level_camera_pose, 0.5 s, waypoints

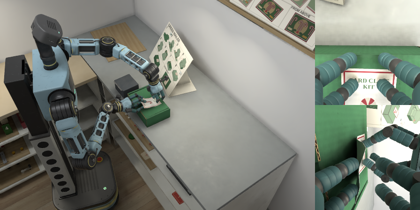R -117 1282 1216, 83 27 48, 24 -96 13, 18, tips 19 -17 131, 19 17 131, -19 17 131, -19 -20 132. L -26 1300 1271, 15 99 8, 50 0 -87, 24, tips 19 20 131, 19 -20 131, -19 -19 131, -19 20 131. Base. Camera 1394, -2 73 68, 100 2 0
R471820554583527548524404513018t500500500i500500500m500500500r500500500 L494825568515599508550500413024t500500500i500500500m500500500r500500500 B500500500

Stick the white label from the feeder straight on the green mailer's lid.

R469820553583527548524404513018r500505499 L494826568515598509550500413024t500501500i500499500m500500501
